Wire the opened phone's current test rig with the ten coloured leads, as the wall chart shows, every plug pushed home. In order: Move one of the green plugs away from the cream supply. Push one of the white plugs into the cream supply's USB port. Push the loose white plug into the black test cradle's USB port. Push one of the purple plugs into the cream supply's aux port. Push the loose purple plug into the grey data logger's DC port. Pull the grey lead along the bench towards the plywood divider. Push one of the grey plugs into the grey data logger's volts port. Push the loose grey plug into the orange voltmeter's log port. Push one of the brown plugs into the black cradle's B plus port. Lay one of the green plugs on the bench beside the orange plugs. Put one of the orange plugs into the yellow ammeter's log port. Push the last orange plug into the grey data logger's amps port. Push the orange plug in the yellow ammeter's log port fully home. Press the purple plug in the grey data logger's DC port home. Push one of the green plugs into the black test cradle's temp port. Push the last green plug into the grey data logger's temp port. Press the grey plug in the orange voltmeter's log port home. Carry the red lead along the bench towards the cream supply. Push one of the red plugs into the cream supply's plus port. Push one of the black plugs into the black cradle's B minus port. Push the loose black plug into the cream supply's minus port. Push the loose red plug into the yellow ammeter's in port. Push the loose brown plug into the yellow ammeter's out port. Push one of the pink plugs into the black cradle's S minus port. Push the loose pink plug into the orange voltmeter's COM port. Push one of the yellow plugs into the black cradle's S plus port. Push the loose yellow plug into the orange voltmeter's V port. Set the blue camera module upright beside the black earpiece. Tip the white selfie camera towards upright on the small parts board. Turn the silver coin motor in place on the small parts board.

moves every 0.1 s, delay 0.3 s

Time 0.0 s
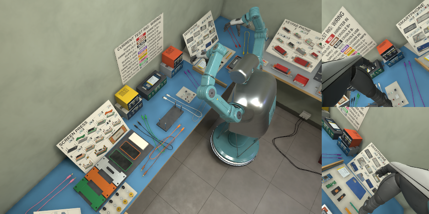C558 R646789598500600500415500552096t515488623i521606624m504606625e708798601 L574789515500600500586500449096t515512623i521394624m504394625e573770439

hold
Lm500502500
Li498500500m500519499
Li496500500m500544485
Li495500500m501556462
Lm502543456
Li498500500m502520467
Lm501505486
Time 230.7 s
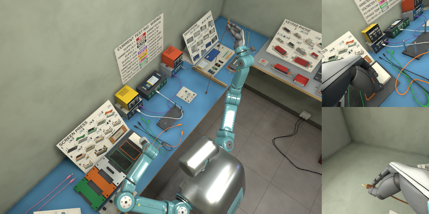C558 R599697499424445535542500591001t516535624i516557626m506545562e621796445 L481835383513598511564500423013t515473625i515434625m506456575e456794293

R497521484497496493500t501510497i502489496
R492522481497496492500t501512496i502487495
R487523480497496492500t501514495i502486494
R484522479497495492500t502515494i503485494
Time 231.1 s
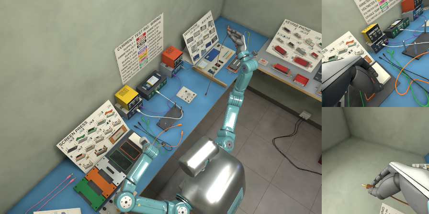C558 R599707492417455533537500593000t516535624i516556625m506545562e627802445 L481835383513598511564500423013t515473625i515434625m506456575e456794293

R482522479498495492500t502517493i503483493
R481522478498495492500t502517494
R479523477498495491500
R477523477498494491500
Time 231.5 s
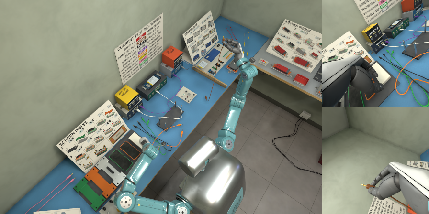C558 R593716484412464530532500595000t516536624i517556625m506545562e632807445 L481835383513598511564500423013t515473625i515434625m506456575e456794293

R475524477498494491500
R473525478498493490500
R470525478499492490500
R468526478499492490500
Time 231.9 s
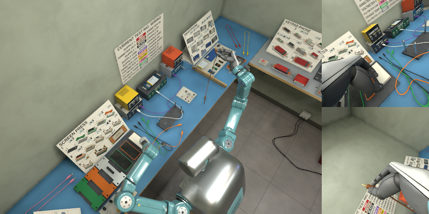C558 R583726474406476524525499597000t516536624i516556625m506545562e635810444 L481835383513598511564500423013t515473625i515434625m506456575e456794293

R467526477499492489500
R466526477499492489500
R466527477499491489500
R466527478499491490500t502514495i503486495
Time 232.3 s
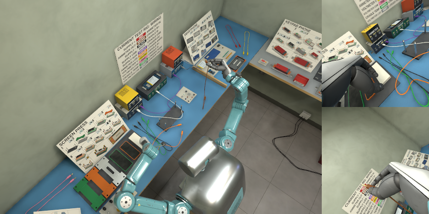C558 R570738464401490514514498599000t516536624i516556625m506545562e636812444 L481835383513598511564500423013t515473625i515434625m506456575e456794293

R465527479499492490500t502516494i503484494
R464528482498495489500t502514495i502486494e488496505
R463529486498497489500t501508498i500491497
R462529491499500491500t501506498i500493497
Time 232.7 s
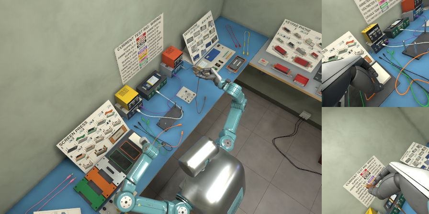C558 R555750455400505502502498600000t516536624i517556625m506545562e633812445 L481835383513598511564500423013t515473625i515434625m506456575e456794293

R461530497499503491500i501493498
R461530503498506491500t501507498
R462530507498509492500 L500500500
R462530511499511493500
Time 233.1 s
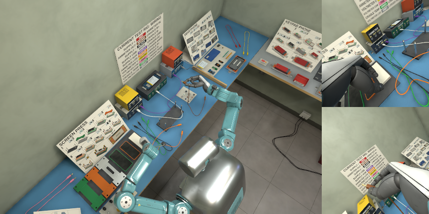C558 R539763451402519501502500600001t516535624i516556625m506545562e625811448 L481835383513598511564500423013t515473625i515434625m506456575e456794293

R462529514499513493500
R462529515499513493500
R463530514499513494500t501508498i501491497
R465532514499513494500t501507498i501492498e464499500
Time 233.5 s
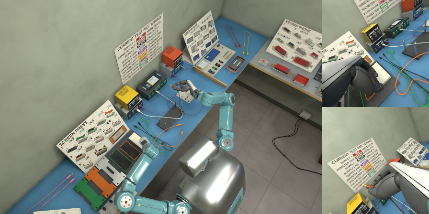C558 R523776456406530516517502599001t516535624i516557626m506545562e610809451 L481835383513598511564500423013t515473625i515434625m506456575e456794293

R467534514498513493500e468496498
R471537514498513493500t501508497i501492497e475491496
R475539514497512493500e480486494
R481542513497511492500t502510497i502490496e483490495
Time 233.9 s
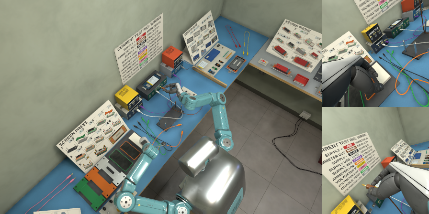C558 R508790462414540532535501594001t516535624i516557626m506545562e595809452 L481836383513598511564500423013t515473625i515434625m506456575e456794293

R485545513496510492500t502512496i502488495e484495496
R489547512495509492500t501510497i501490496e485496496
R492547511495509493500t501508498i501492498e486500497
R494546511495509493500t501510497i502491497e484507498
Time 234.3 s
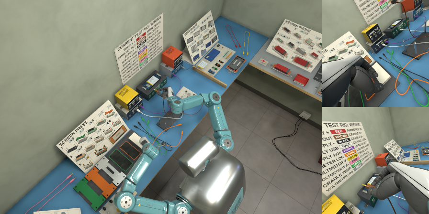C558 R500808469425550543550500587000t516535624i516556625m506545562e587805450 L481835383513598511564500423013t515473625i515434625m506456575e456794293

R494546511495508492500t500508498i501492498
R496544512495506492500t500507498i501492497
R497541513495505493500
R499538514495503493500
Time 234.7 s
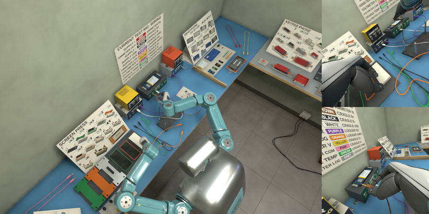C558 R497828474437561548561501579000t516535624i516556626m506545562e580807449 L481835383513598511564500423013t515473625i515434625m506456575e456794293

R499535514495501493500
R500532515495500494500
R499531515495500494500
R496526515496500496500
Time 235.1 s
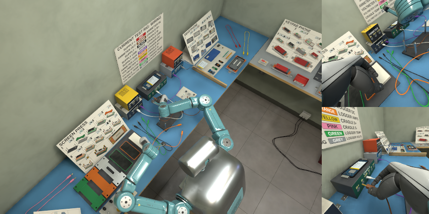C558 R496845480446570546565500576001t516535624i516556625m506545562e577813449 L481835383513598511564500423013t515473625i515434625m506456575e456794293

R491520514497500497500
R490513512t501508497
R491508509
R494504504t500508498i501493498
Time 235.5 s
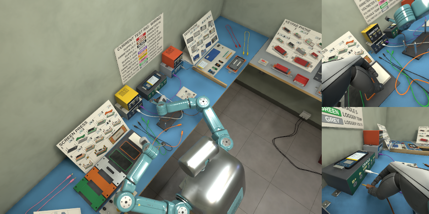C558 R495857486451577542565500576001t516535624i516556625m506545562e574818448 L481835383513598511564500423013t515473625i515434625m506456575e456794293

R498501501
hold
Ri501492497
R500500501
